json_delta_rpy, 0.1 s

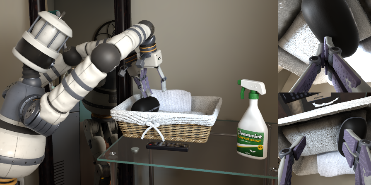R 484 -196 1055, 23 12 -97, -48 88 0, 70. L 522 -79 1006, 32 -21 -93, 4 98 -21, 0. Camera -214 -1315 1313, 48 85 -21, 87 -50 -3

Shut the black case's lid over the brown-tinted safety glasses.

{"right": {"grip": 0.59}, "left": {"position": {"x": -2.7, "y": 1.8, "z": 12.8}}}
